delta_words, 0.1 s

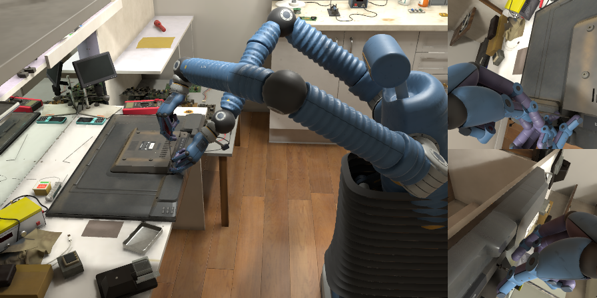R -206 880 1356, -83 52 18, -14 10 -98, 17, tips 14 18 144, 18 67 143, 0 34 81, -11 32 70. L -197 777 1373, 14 98 -13, 72 -1 69, 0, tips 16 -51 142, 24 -36 140, 5 -46 142, -9 -36 58. Camera 952, -1 52 85, 100 3 0

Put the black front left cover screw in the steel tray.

R right 0 close 1t500499500i499498500m500500501r500500500 L down 2 tipaway 0t499477492i494510494m499521487r500500501
